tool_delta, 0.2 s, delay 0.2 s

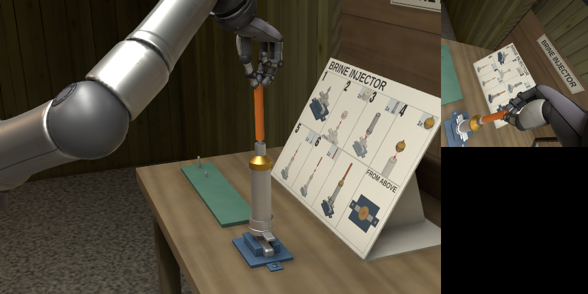R 53 227 950, 1 100 1, 76 -1 64, 2, tips 12 32 104, 20 46 105, 5 47 105, -8 34 55. Base. Camera 541, -1 34 94, 100 4 0

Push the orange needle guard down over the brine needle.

R499503518501500500499t501501500i500500500m500500500r500500500 B500500500
